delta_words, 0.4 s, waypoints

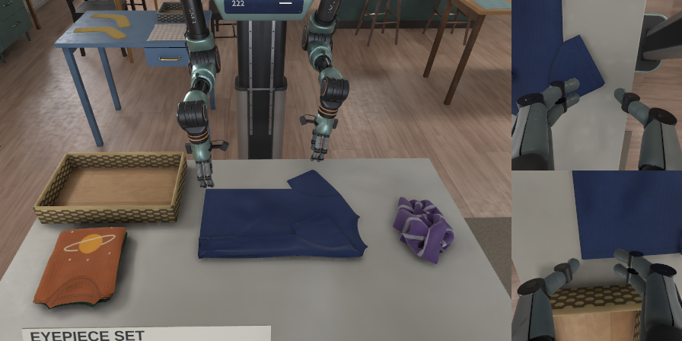R -149 785 865, 11 99 -4, 0 -4 -100, 47, tips 0 -33 145, 12 32 146, -12 32 146. L 203 774 981, -15 99 -6, -1 6 100, 48, tips 0 33 145, 12 -32 146, -12 -32 146. Base. Camera 872, 0 66 75, 100 0 0

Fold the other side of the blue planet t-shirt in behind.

R right 2 down 64 away 22 tipnear 2 open 1t500500500i500501500m500500500 L left 2 down 75 near 1 tipnear 1 tipright 2 open 1t500500500i500499500m500500500 B500500500
